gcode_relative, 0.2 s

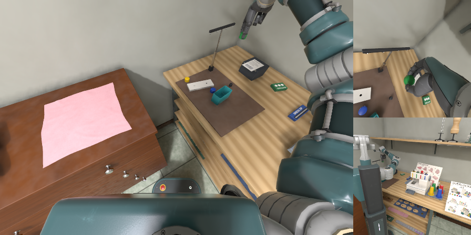R 730 -312 281, 0 0 -100, 94 -34 0, 24, tips 15 24 125, 24 63 125, 7 64 126, -10 43 56, -22 42 51. Base. Head 0 59. Camera 123 -4 543, 51 0 -86, 0 -100 0

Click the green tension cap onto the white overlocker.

G91 G1 X1.4 Y0.8 Z-0.6 A0.0 B0.0 C0.0 S9.5
M100 (base) -4.6 -0.9 -1.4
